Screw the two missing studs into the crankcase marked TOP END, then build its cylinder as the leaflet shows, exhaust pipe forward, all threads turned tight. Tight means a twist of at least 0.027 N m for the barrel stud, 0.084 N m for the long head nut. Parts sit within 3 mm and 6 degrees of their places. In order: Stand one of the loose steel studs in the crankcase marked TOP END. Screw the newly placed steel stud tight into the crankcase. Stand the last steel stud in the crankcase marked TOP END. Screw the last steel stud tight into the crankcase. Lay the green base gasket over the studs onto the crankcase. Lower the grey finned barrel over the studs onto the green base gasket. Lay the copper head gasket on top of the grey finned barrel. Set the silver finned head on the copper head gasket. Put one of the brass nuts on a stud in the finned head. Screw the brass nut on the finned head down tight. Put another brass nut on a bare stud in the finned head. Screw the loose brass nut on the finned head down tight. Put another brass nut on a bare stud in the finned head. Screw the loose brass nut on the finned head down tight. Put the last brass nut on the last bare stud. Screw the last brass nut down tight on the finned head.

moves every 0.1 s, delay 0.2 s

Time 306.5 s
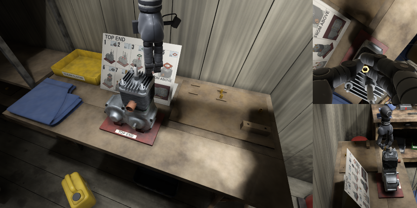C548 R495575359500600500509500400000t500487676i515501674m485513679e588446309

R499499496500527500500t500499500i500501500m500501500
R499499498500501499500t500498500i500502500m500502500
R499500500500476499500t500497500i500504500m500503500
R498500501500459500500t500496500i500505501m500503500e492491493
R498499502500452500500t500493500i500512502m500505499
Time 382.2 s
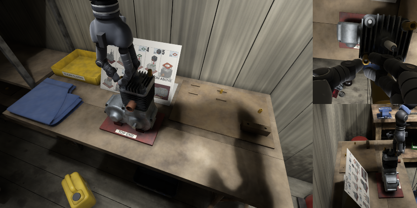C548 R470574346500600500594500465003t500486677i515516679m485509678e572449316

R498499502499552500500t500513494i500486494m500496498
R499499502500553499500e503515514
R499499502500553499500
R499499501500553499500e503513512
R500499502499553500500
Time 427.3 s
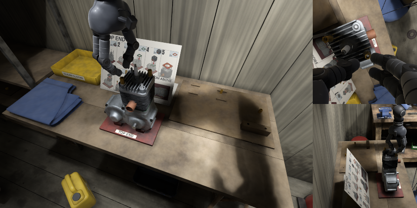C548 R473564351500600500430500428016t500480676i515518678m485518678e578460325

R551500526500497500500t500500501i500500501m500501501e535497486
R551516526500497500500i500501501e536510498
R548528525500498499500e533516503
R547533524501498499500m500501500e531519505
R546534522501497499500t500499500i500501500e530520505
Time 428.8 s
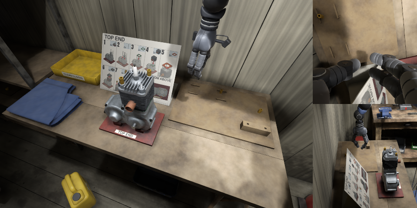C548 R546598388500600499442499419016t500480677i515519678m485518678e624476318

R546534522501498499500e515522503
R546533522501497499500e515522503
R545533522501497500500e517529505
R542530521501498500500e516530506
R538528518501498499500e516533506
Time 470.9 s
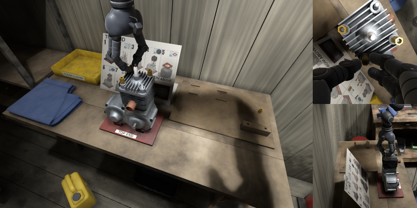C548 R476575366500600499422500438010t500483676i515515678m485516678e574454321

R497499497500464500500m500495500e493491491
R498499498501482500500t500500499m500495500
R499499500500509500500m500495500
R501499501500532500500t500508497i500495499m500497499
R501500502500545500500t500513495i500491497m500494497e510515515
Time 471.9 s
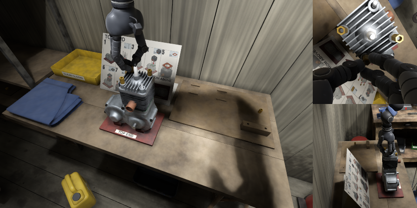C548 R477574366500600499409500458000t500489675i515515678m485501674e575455321

R501499497500552500500t500520490i500480492m500492496e509516512
R500499497499551500500
R500499497499548499500t500513494i500487495m500495497
R499499498500536499500t500503499i500497499m500499500e502508506
R498499498500518499500t500499500i500501500m500501500e498496497
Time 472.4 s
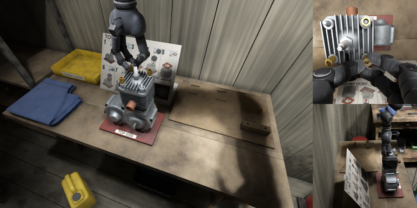C548 R478575366499600499412500548000t500489675i515515678m485500674e580463327

R497499499500491500500t500498500i500502500m500503500
R496499500500468500500t500497500i500503500m500504500e493489492
R496499501500454500500t500495500i500505500m500508501e491486491
R495499501501449500500t500493500i500506500m500513503e490485490
R495498501501448501500t500493500i500503500m500513503e491486490
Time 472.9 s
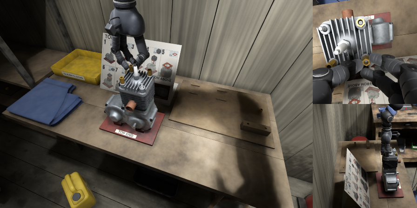C548 R478574366500600499410500543003t500485676i515517678m485503674e579462326

R496499500501447501500t500499501i500499500m500507503e491486489
R496498498501447500500t500504501i500495500m500499502e490486488
R495499497501447500500t500504500i500495500m500497501e488486488
R495499497500447500500t500506500i500495500m500495500e488486488
R496499497500447500500t500506500i500495500m500494500e488486487
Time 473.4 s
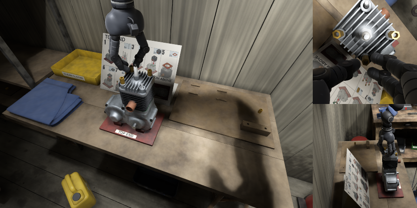C548 R476574366500600500412500452012t500482677i515519678m485514678e574454320

R497499497500452500500t500501500i500495500e490488488
R497498497501464500500i500495500m500495500
R498499498501485500500t500508497i500495498m500496498
R499499500500512500500t500518492i500489495m500490495
R501499502499534500500t500522490i500486493m500488493e509511512
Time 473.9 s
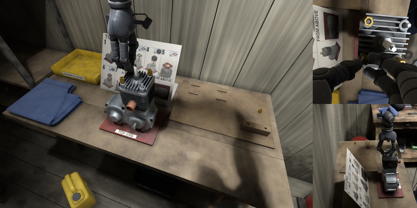C548 R475574365501600500472500404004t500484677i515514679m485508678e568446313

R501499501499546500500t500515493i500490495m500494496
R501499500500551500500t500516493i500486494m500495498e512516515
R502499499500553500500t500517492i500483493m500494497
R502499499500554499500t500520490i500481492m500491496e511517515
R502499498499554499500t500522489i500480491m500491495
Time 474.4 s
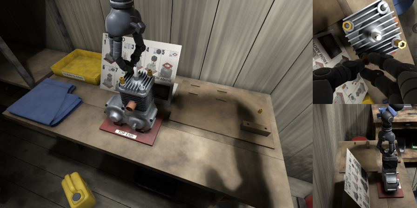C548 R476575366500600500418500442000t500489676i515514678m485501674e572451318

R501499498499554499500t500521489e509516513
R501499497499553500500
R501498497500552499500e509516512
R500499497500548499500t500513494i500487495m500495498
R499499497500535500500t500502499i500498499m500499499e504510507
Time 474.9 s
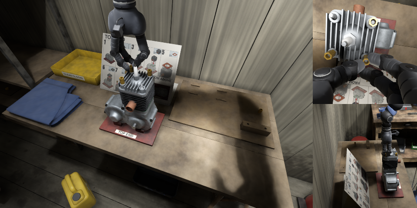C548 R478575366500600500406500533000t500489676i515514678m485499674e578460324

R499499498500521500500t500499500i500501500m500501500
R498499498500510500500t500498500i500503500m500503500
R498499499t500497500i500503500m500504500
Rt500494500i500506500m500510501
Rt500493500i500504500m500514503
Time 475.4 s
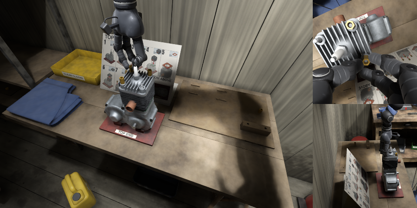C548 R478574365500600500429500571000t500486676i515516678m485501674e580464328

Rt500493500i500501500m500514503
Rt500497500m500510503
R499499500500490500500i500499500
R498499500500474500500m500503501
R496499500500460500500e492489493
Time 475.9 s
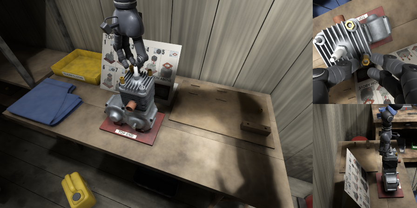C548 R478574365500600500429500570017t500478676i515520678m485517677e581464328

R495499500500452500500e489486490
R495499500501448500500m500501500e489486490
R495498500501448500500e491487490
R496498500501447500500t500504500i500496500m500496500e490486489
R496499499500447500500t500505500i500495500e489486488
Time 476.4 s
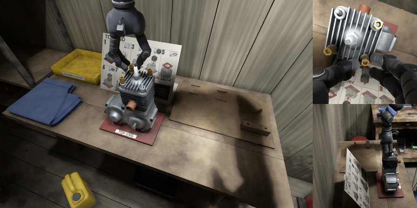C548 R477575366500600499400500500018t500478676i515520678m485519678e577458324

R495499498500447500500i500495500m500495500e489486488
R495499497501448501500t500505500i500495500m500495500e489485487
R496499496501448501500t500505500i500499500m500495500e490485486
R498499497501457500500t500499500m500495500
R498499498500471500500t500499500m500495500
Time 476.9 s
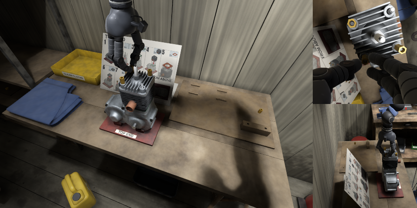C548 R476575366500600499442500418008t500484677i515515679m485514678e571450317

R498499499500493500500m500495500
R499499500500516500500t500510497i500493498m500496498
R500499501500534500500t500520491i500485494m500489494e508511511
R501499501500544500500t500528485i500477489m500483490
R501499500500548500500t500526486i500477489e510515514
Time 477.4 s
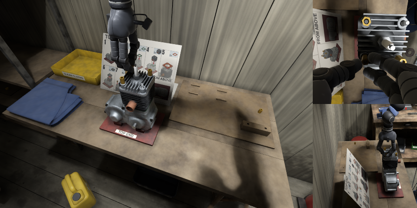C548 R475574365500600500458500409002t500486676i515514678m485507677e569447314

R501499499499549500500i500476489
R501499499499549499500e509515514
R501499499499549499500
R501498498500547499500e508514512
R501499498500545500500
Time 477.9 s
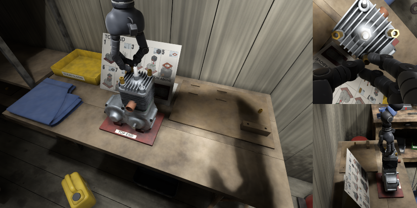C548 R477575366500600499404500473000t500489675i515514678m485499673e574455321

R500499498500536500500
R499499498500524499500t500522489i500478490m500492496e502507505
R498498498500513499500t500510495i500490496m500496498
Rt500499500i500500501m500501500
R498499499t500498500i500502500m500502500
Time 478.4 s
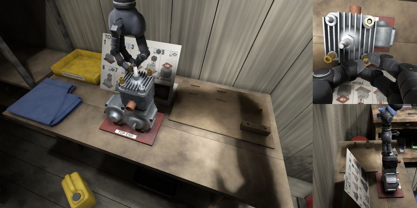C548 R478575366500600500406500534000t500489675i515514678m485499673e578461325

Rt500498500i500503500m500503500
Rt500497499i500504499m500504500
Rt500494500i500506499m500512502
Rt500493501i500503500m500514504
Rm500513504
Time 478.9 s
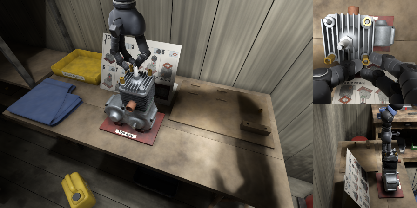C548 R478575366500600500407500536003t500484675i515517678m485502673e578461325

Rt500498501m500509503
hold
Rm500503501
Rm500502501
hold
hold
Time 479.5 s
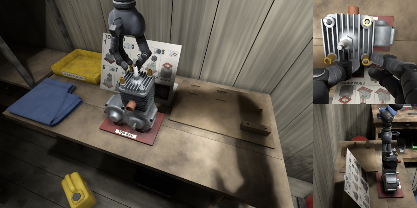C548 R478575366500600500407500536018t500479677i515520678m485519678e578461325

R498499499500487500500m500501500
R497499499500473500500e495493495
R496499500500461500500
R495499500500455500500e491488491
R496499499501453500500e490487489
R496498498501451500500t500504500i500496500m500496500e490486488
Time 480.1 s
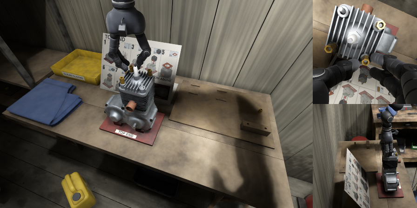C548 R477575366500600499400500495018t500479677i515520678m485520678e576458324

R496498497501451500500t500505500i500495500m500495500e490487489
R496499498500452500500t500505500i500495500e490487489
R496499497500454501500t500505500i500495500m500495500e490487489
R497499497500459501500t500505500i500495500m500495500
R498499497501468500500t500501500i500494500m500495500
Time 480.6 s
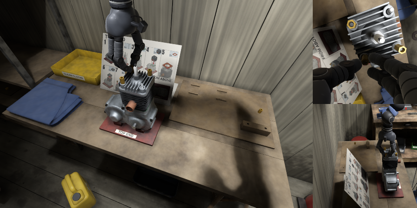C548 R476574366500600499440500420009t500484677i515516678m485515678e571450317

R498499498501482500500t500500499i500499499m500495500
R498499500500507500500m500495500
R500499501500529500500t500513495i500491496m500493497e507511510
R501500502500544500500t500523490i500482493m500487493
R502500502499551500500t500529485i500476489m500482489e510516515
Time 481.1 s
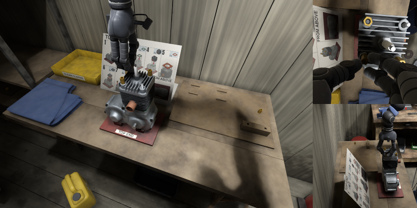C548 R475575365500600500462500407005t500484677i515514678m485508678e569447314

R502499500499553500500t500526486i500476489m500486492
R501499499499552499500i500475489m500490495
R501499498500553499500t500524487e509517514
R501499498500553499500
R501499497500553499500e509516513
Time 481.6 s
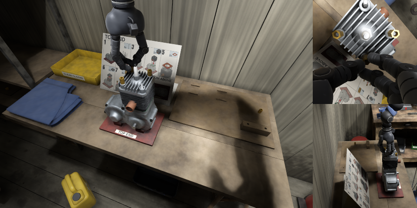C548 R477575366500600499404500472000t500489675i515514678m485499673e575455321

R501499497499552500500
R501499497499549500500e508515511
R500499497499538499500
R499499498500525499500t500518491i500480492m500493497
R498499498500513499500t500506498i500493498m500498499
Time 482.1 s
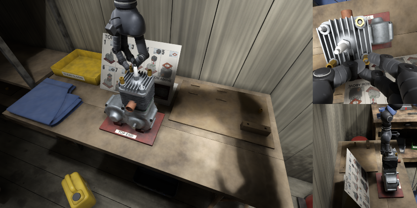C548 R478574365499600499419500558000t500489675i515514678m485499673e580463327

Rt500499500i500501500m500501500
Rt500498500i500502500m500502500
R498500500500501500500t500498499i500503499m500503500
Rt500497499i500504499m500505500
Rt500493500i500505499m500513502
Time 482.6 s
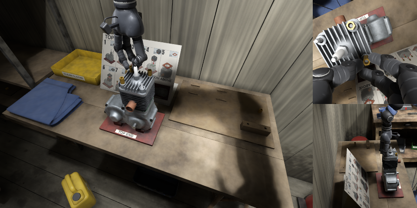C548 R478574365500600499429501571000t500486676i515516679m485501674e580464328

Rt500492501m500514504
Rt500495501i500501500m500513504
Rt500499500
Rt500501500m500505501
Ri500499500
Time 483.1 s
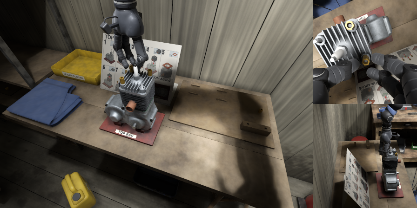C548 R478574365500600499430501571017t500478676i515521678m485516677e581465328

hold
hold
R498499500501483500500
R497499501501466500500e494490493
R496499500501455500500
R495499500500450500500e491486490
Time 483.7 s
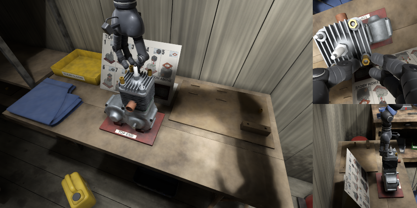C548 R478575366500600500419500559017t500479676i515520678m485519678e580464328

R496499500500448500500e490486490
R496498500501448500500e490485489
R495498499501448500500t500504500i500495500m500496500e490486489
R495499498500447500500e489486488
R495499497500447501500t500504500i500495500m500496500e489486487
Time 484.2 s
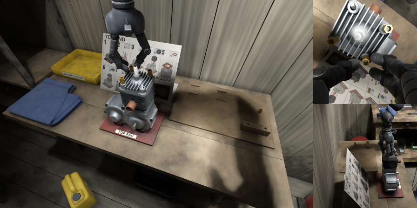C548 R477575366500600500403500474017t500479676i515520678m485519678e575456322

R496499497501447501500t500504500i500495500m500495500e490486487
R497498497501450500500t500504500i500495500e490486487
R498499497501461500500t500499500i500499500m500496500
R498499498500478500500t500499500i500500499m500495500
R498499499500500500500
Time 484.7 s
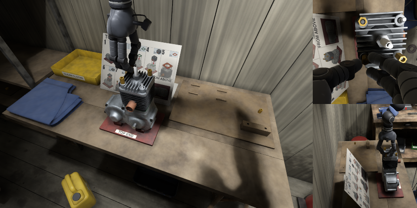C548 R475574365500600500462500407007t500484677i515515679m485513678e569448315

R499499501500520500500m500495500e504507507
R500500501500533500500t500506497i500494498m500497498
R501500501500538500500t500516493i500486495m500491495e509513512
R501499501500540500500t500525487i500479491m500485491
R501499500499541500500t500525487i500477490m500484492e508513512
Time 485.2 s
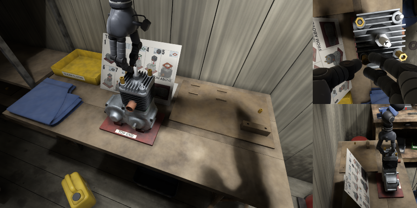C548 R476575366500600500444500417004t500484676i515514678m485507677e570449316

R501499500499541500500
R500498499500540499500t500522489i500477490m500491496
R500499499500538499500e506512510
R500499498500535499500i500477489
R500499498500526500500i500476489
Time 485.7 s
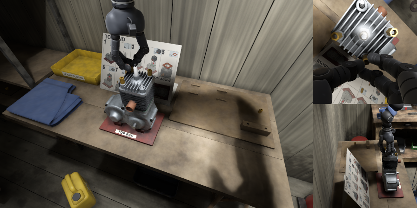C548 R477574366500600500403500475000t500488674i515514678m485499673e575455321

R499500499500517500500t500516493i500483493m500494497
R498500500500509500500t500505498i500495498m500498499
Rt500499500i500501500m500501500
Rt500498500i500503500m500502500
Rt500497500i500504500m500504500
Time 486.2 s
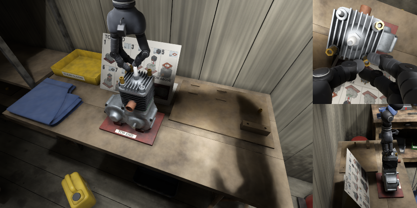C548 R477574366500600500400500509000t500487675i515514678m485499673e577459324

Rt500497500i500504500m500506501
Rt500494500i500504500m500514503
Rt500493501i500502500m500515504
Rt500496501m500513504
Rt500499501
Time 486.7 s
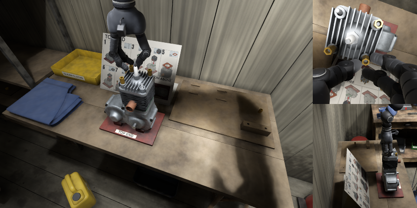C548 R477574366500600500400500509010t500481675i515519678m485508675e577459324

Rm500504501
hold
Rm500502500
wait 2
R498487499t500501500i500498499
R501474499t500504499i500496499m500497500e500487488
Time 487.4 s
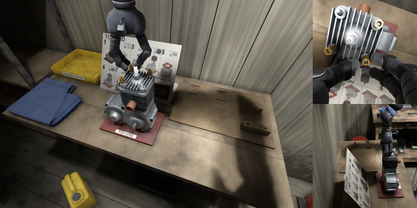C548 R477574366500600500400500509018t500479676i515520678m485519678e577459324

R516467500500499500500t500501500i500499500m500501500e512482482
R534471500500498500500t500502499i500498499m500498499e527485480
R551486501500497500500t500499500i500501500m500500501e541494483
R560504502m500499500e547504487
R562518502500498499500t500499501e549511491
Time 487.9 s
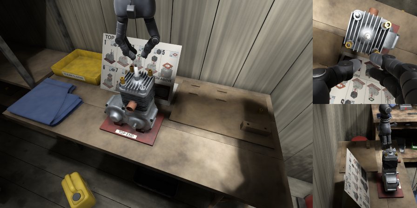C548 R487563367500600500400500507014t500481676i515517678m485519677e584453317

R561526501500497499500e548514493
R558529500500497499500e545516493
R557529500500498499500e544516492
R558529501500498499500m500501500e543517490
R558528501500497499500e542518489
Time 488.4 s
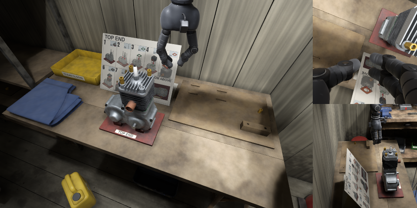C548 R519574368500600500400500503015t500480677i515518678m485518678e608457311

R558529501500497499500e541520488
R558528501500498499500e540520487
R558528501500498499500e539520486
R558529501500497499500e538520485
R557528501500497499500e535520485
